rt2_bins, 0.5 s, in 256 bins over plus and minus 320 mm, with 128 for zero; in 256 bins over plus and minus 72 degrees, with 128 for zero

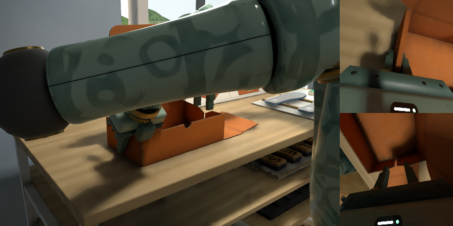R 507 -41 81, -1 0 -100, 99 -11 -1, 39. L 520 204 25, 56 -5 -83, -7 -100 1, 16. Base. Camera -51 585 322, 71 -64 -31, -67 -74 0

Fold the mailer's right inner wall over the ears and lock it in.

0 126 101 135 127 128 60 255 128 128 128 128 128 129 218 128 128 128
